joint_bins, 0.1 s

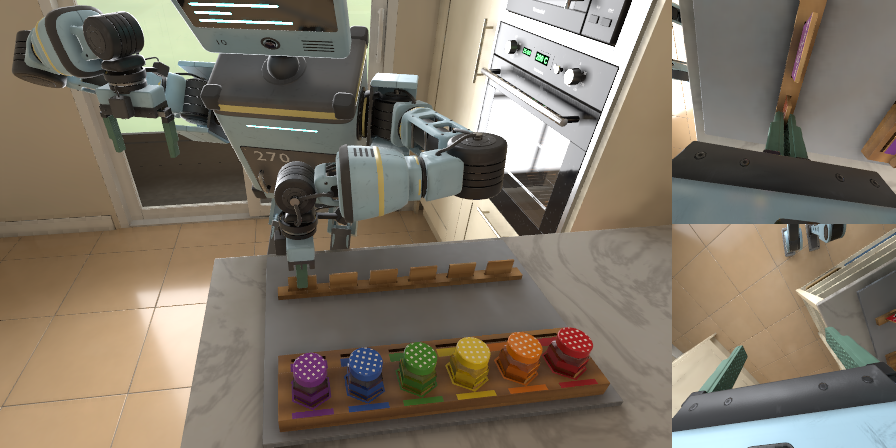R joints 156 53 -90 123 -55 102 -107, 360 -223 255, 0 0 -100, 0 100 0, 110. L joints 127 33 -97 111 94 -85 6, 459 118 50, 0 0 -100, 95 31 0, 4. Torso joints 368. Base. Camera 1033 298 608, -80 -16 -58, -19 98 0

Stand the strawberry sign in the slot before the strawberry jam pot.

128 128 128 128 128 128 128 255 129 128 128 128 129 127 128 0 128 128 128 128
